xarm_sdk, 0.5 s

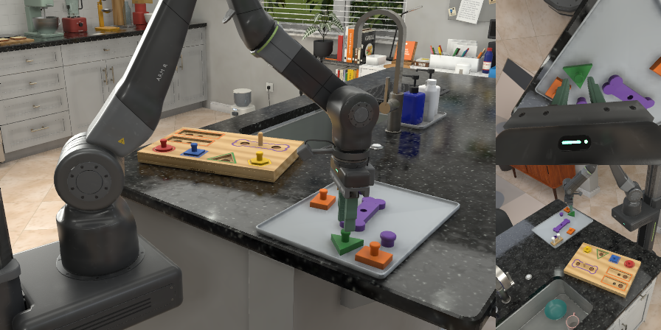R 466 -256 64, 1 0 -100, 53 85 0, 34. Base. Camera -248 -881 531, 56 75 -35, 80 -60 -1
arm.set_servo_cartesian([466.3, -256.0, 64.5, 179.8, 0.4, 148.1])
arm.set_gripper_position(265)
base.move(0.0, 0.0, 0.0)

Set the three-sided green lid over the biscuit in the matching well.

arm.set_servo_cartesian([467.4, -255.5, 40.1, 179.7, 0.3, 148.1])
base.move(0.0, 0.1, 0.0)
